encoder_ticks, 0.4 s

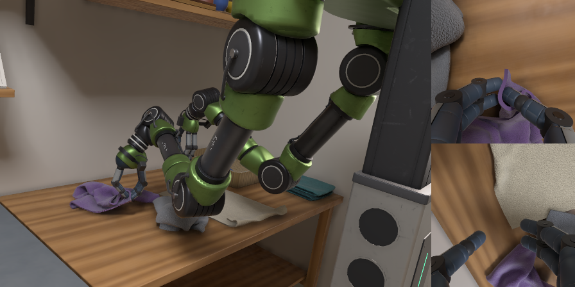R joints -6 24 102 -14 -78 -161, 674 -191 161, 17 0 -99, -95 26 -16, 43, tips 0 -30 145, 12 29 146, -12 29 146. L joints -22 26 86 -43 -109 -102, 597 89 79, 0 0 -100, 31 95 0, 0, tips 0 7 142, 12 -9 145, -12 -12 145. Torso joints 588. Base. Camera -288 762 533, 63 -74 -23, -73 -67 13
1982,2322,3203,1886,1160,212,43,0,-30,145,12,29,146,-12,29,146,1797,2346,3026,1560,806,893,0,0,7,142,12,-9,145,-12,-12,145,588,0,0,2048

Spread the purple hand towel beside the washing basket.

1935,2319,3204,1839,1141,265,43,0,-31,145,12,29,146,-12,29,146,1826,2275,3129,1572,847,796,0,0,-11,133,12,6,138,-12,6,137,588,0,0,2048
